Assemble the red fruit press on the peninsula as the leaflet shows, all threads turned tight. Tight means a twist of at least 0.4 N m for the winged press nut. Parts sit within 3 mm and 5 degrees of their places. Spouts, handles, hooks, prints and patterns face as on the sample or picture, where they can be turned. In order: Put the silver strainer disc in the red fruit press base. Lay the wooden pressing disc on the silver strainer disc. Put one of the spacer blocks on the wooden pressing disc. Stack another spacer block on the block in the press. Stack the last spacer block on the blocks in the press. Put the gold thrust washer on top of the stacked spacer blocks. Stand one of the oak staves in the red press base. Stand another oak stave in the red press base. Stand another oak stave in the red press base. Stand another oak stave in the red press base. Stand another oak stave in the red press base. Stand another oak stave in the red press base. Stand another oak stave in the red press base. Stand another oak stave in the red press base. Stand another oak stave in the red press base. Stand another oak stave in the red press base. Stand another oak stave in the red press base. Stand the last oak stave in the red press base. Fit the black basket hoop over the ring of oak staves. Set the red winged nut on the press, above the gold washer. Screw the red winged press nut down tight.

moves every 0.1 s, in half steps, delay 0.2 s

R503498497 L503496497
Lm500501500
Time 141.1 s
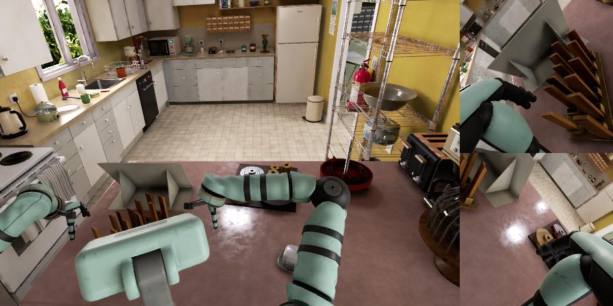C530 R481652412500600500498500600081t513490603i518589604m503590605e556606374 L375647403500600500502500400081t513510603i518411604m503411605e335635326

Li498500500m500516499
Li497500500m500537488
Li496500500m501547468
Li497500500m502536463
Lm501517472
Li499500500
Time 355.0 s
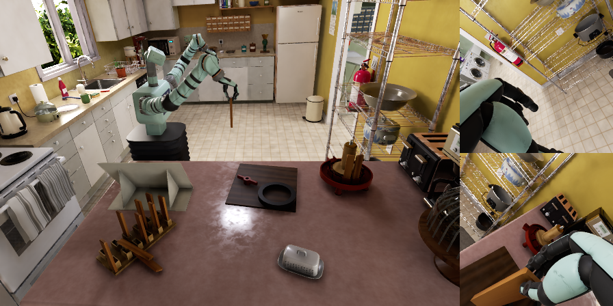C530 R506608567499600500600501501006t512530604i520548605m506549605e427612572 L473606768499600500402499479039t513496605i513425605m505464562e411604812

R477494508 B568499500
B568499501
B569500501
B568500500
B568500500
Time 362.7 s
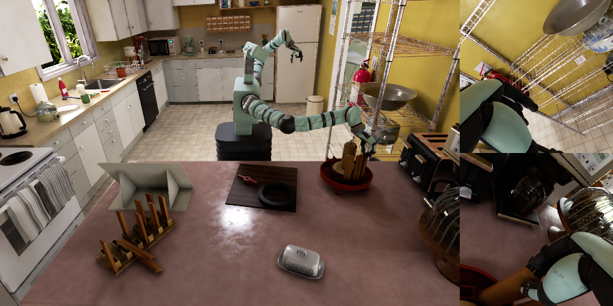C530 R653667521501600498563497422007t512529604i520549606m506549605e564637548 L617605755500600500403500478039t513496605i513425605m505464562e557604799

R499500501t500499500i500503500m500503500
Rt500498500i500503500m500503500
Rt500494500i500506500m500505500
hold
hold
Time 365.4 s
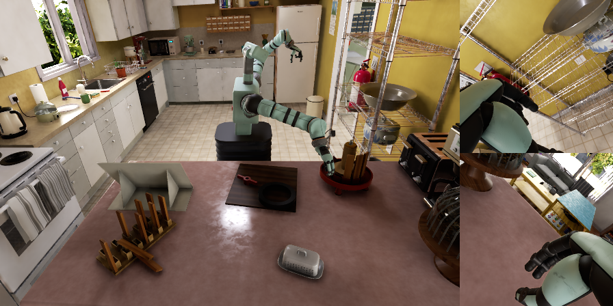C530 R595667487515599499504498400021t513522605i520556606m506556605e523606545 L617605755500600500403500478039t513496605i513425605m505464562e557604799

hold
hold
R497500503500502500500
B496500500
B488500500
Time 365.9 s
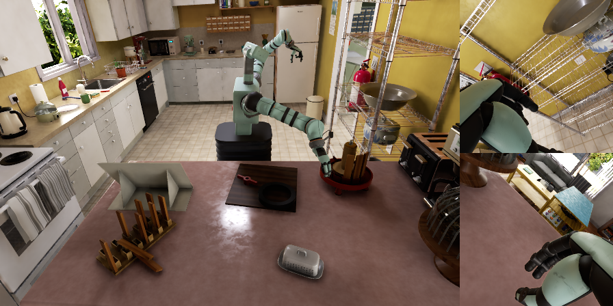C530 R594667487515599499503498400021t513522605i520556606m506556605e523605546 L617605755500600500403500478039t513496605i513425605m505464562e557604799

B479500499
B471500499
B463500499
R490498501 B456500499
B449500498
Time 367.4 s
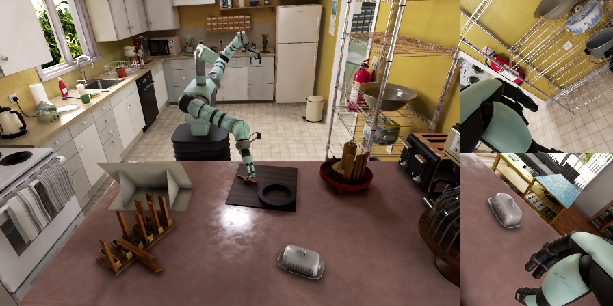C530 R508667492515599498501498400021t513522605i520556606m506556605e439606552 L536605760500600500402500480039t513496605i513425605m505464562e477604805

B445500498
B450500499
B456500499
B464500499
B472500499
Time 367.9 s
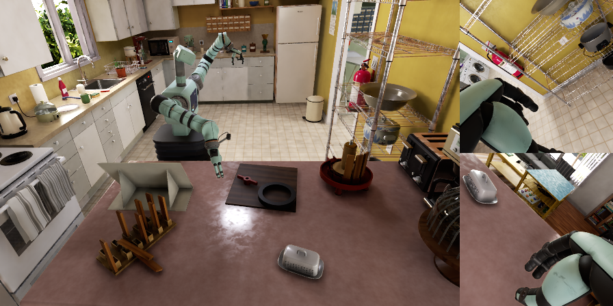C530 R477667495515599498500498400021t513522605i520556606m506556605e408606555 L506604762500600500402500480039t513496605i513425605m505464562e448604807

B480500499
B488500499
hold
hold
hold
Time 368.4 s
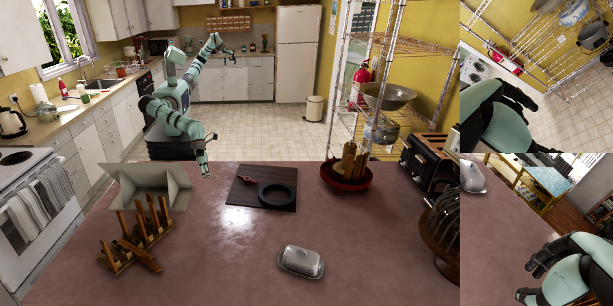C530 R467667495515599498500498400021t513522605i520556606m506556605e398606556 L497604763500600500402500481039t513496605i513425605m505464562e439604808

hold
hold
hold
R479498495499504499500
R464498485500510497500
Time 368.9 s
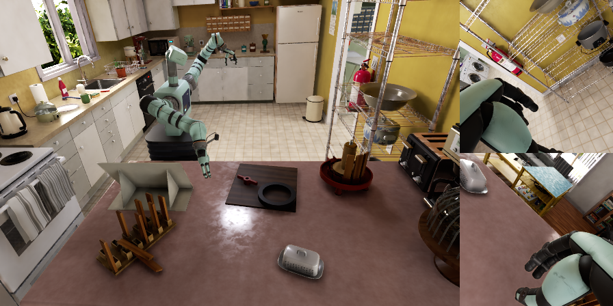C530 R468667495515599498500498400021t513522605i520556606m506556605e398605556 L498605763500600500402500481039t513496605i513425605m505464562e439604808

R445498475502516496500
R430496467500520494500
R419494461499522496500
R412494460499524496500
R410494458499526493500
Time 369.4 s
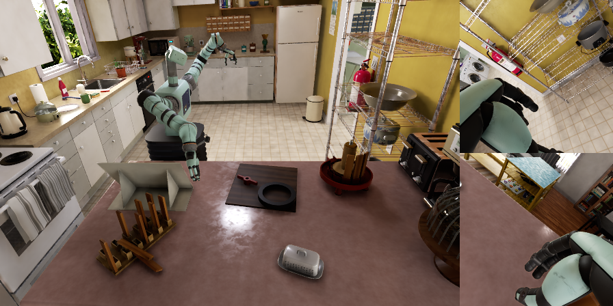C530 R452666487518598496485499401021t513522605i520556606m506556605e396599560 L498605763500600500402500481039t513496605i513425605m505464562e439604808

R412496460499526493500
R415496460499524496500
R415496460499524496500
R413498458497526494500
R415500460497526494500
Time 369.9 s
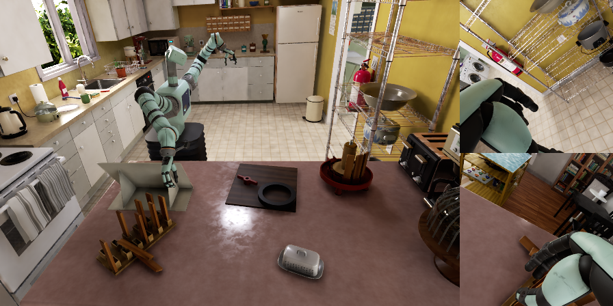C530 R429665475523597491462500408021t513522605i520556606m506556605e393597561 L498605763500600500402500481039t513496605i513425605m505464562e439604808

R417510463497524494500
R424518467497522497500
R443518475497518497500
R461514482499512499500
R480508491
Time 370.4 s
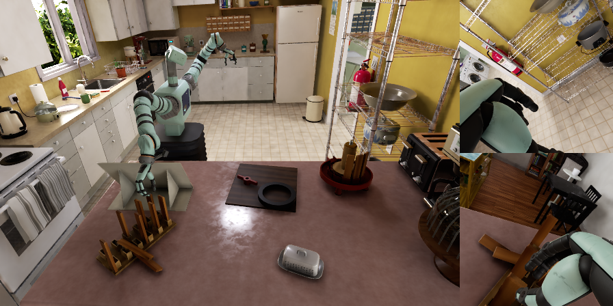C530 R408667464525595484443501418021t513522605i520556606m506556605e392601559 L498605762500600500402500481039t513496605i513425605m505464562e439604808

R494504500499502501500
hold
hold
hold
hold
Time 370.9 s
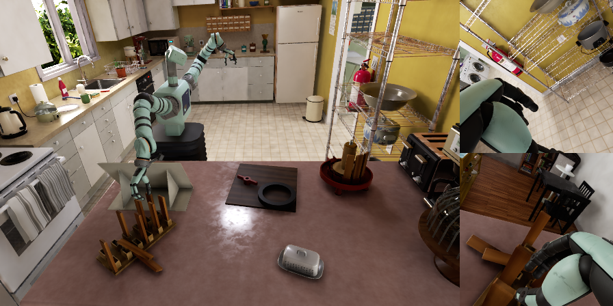C530 R406668463524595482441500419021t513522605i520556606m506556605e392603558 L498605763500600500402500481039t513496605i513425605m505464562e439604808

hold
R500500503
hold
R500500503
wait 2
R509514497
R517528495
R519536493
R516538493
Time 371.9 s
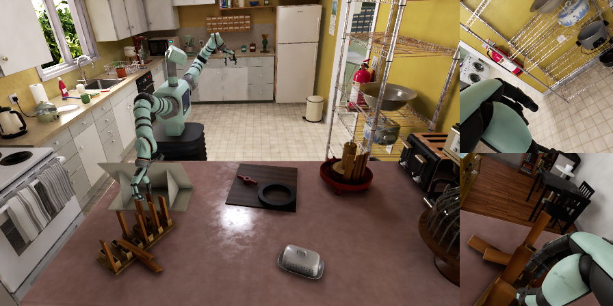C530 R408670463525595483441500419021t513522605i520556606m506556605e394605557 L498605763500600500402500481039t513496605i513425605m505464562e439604808

R509536497
R503530500
R499518501
hold
hold
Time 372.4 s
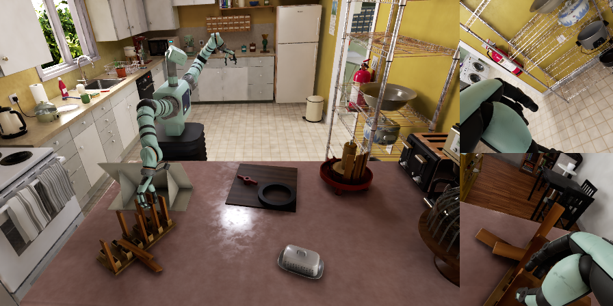C530 R411679461524595483441500419021t513522605i520556606m506556605e395610554 L498605762500600500402500481039t513496605i513425605m505464562e439604808

hold
Rt500505500i500494500m500495500
hold
Rt500505500i500494500m500495500
Rt500505500i500494500m500495500
Rt500504500i500494500m500495500
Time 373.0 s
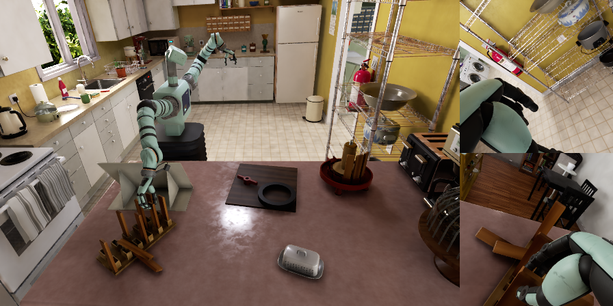C530 R411679461524595482441500419013t513526605i520551606m506552605e395610554 L498605762500600500402500481039t513496605i513425605m505464562e439604808

Rm500495500
Rt500503499i499497499m499499499
Rt501510497i498495498m499497498
Rt501516494i498493497m499495497
Rt502517494i498492497m500494497
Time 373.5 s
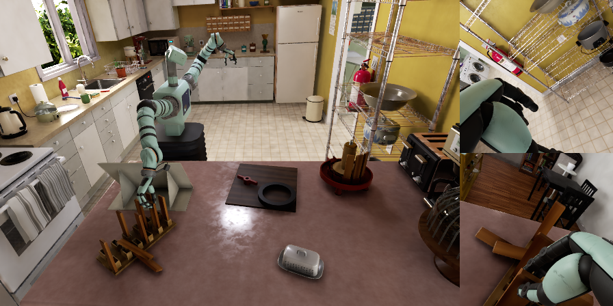C530 R410679461524595482441500419008t513527605i521547606m506548605e395610554 L498605763500600500402500481039t513496605i513425605m505464562e439604808

Ri498491496m500493497
hold
hold
R498494504i498491497
R498484504
R499474501
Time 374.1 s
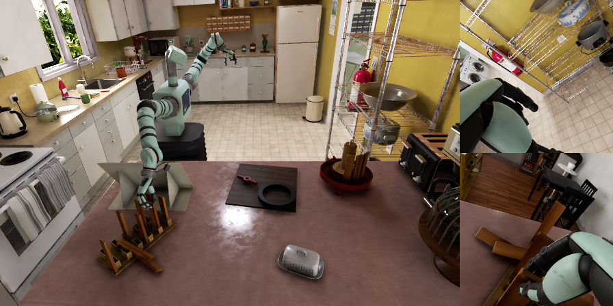C530 R411679461524595482441500419006t513529604i520547606m506548605e395610554 L498605762500600500402500481039t513496605i513425605m505464562e439604808

R500462500
R510446493
R524438488500498500500
R553452488500496500500
R579474496500494500500
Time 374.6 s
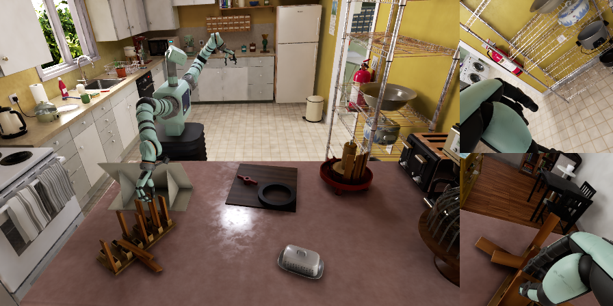C530 R413667459524595483441500419006t513529604i520547606m506548605e395608555 L498605763500600500402500481039t513496605i513425605m505464562e439604808

R584488522500494500500
R584494550500494500500
R581494564499494499500
R578494570499494499500
R578496570500494500500
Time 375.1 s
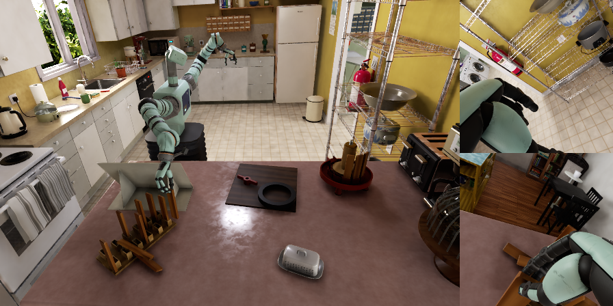C530 R436663467525596484446500416006t513529604i520547606m506548605e397607555 L498605762500600500402500481039t513496605i513425605m505464562e439604808

R578498567501494499500
R579498566501494499500
R579498566501494499500
R578498564
R571498560501496499500
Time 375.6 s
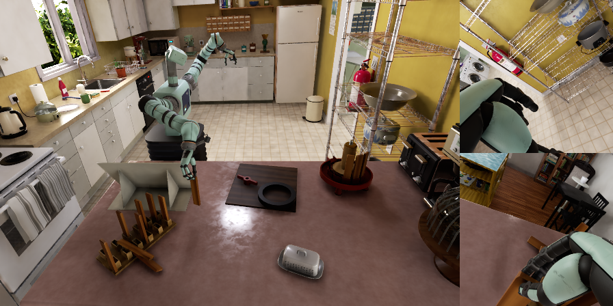C530 R458661486526595485450500413006t513529604i520547606m506548605e398606556 L498605763500600500402500481039t513496605i513425605m505464562e439604808

R555498549500496500500
R539498535500496500500
R519500517
hold
hold
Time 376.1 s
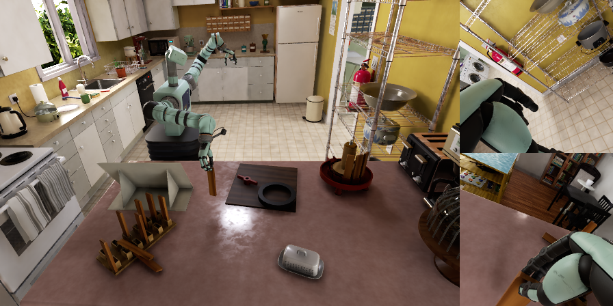C530 R472660497526596486453500412006t513529604i520547606m506548605e402613553 L498605763500600500402500481039t513496605i513425605m505464562e439604808

R496502501
hold
hold
hold
hold
R496502501
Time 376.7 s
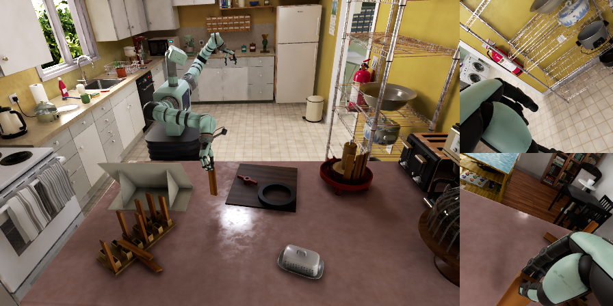C530 R472661497526596486453500412006t513529604i520547606m506548605e402613553 L498605763500600500402500481039t513496605i513425605m505464562e439604808

hold
R497500503
hold
B502501500
B508502500
B517504500
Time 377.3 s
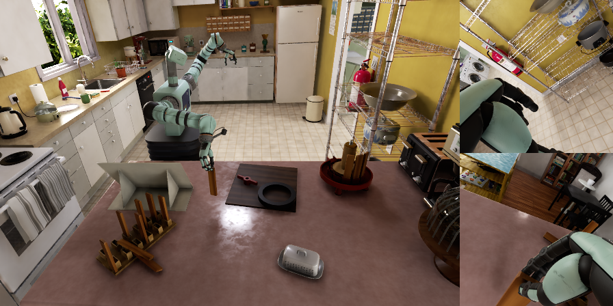C530 R471661497526596486453500412006t513529604i520547606m506548605e402613553 L498605763500600500402500481039t513496605i513425605m505464562e439604808

B525507501
B533509501
B541511501
B548512501
B553513502
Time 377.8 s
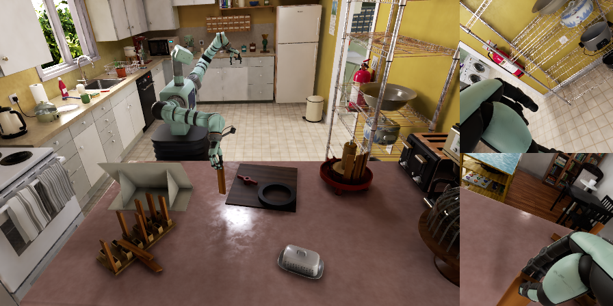C530 R487661500526595486453500412006t513529604i520547606m506548605e418613555 L513605766500600500402500480039t513496605i513425605m505464562e455604811

B558514502
B562515501
B564516501
B565517502
B566518502
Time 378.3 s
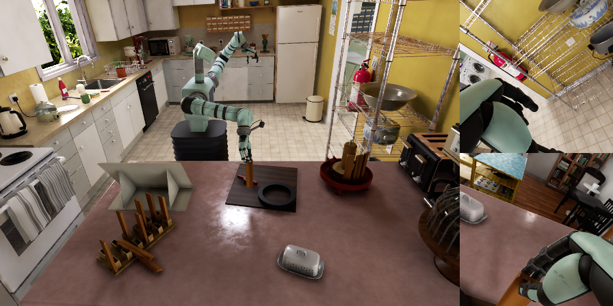C530 R522660508526595486453499412006t513529604i520547606m506548605e453615560 L547606774500600500402500480039t513496605i513425605m505464562e491602815

B566519501
L494498500 B563518501
B560517502
B556516502
B550514501
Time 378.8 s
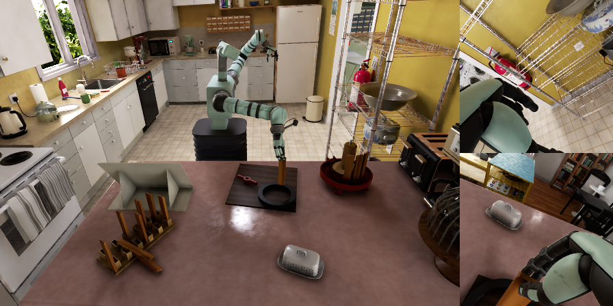C530 R560660513526596486454499411006t513529604i520547606m506548605e490615566 L583605780500600500402500479039t513496605i513425605m505464562e526602821

L492494486 B543511501
B537509501
B529508500
B521506500
L490496496 B512503501
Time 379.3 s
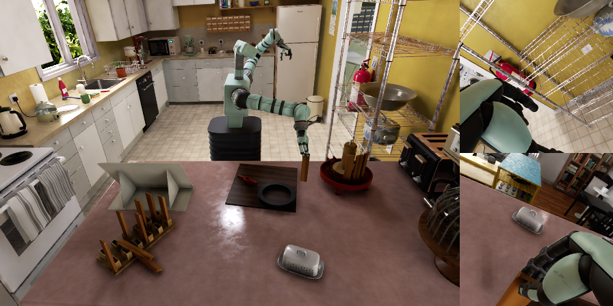C530 R584661517526596486454500411006t513529604i520547606m506548605e514614571 L606605783500600500402500479039t513496605i513425605m505464562e549602825

hold
hold
hold
L497498491499500501500
hold
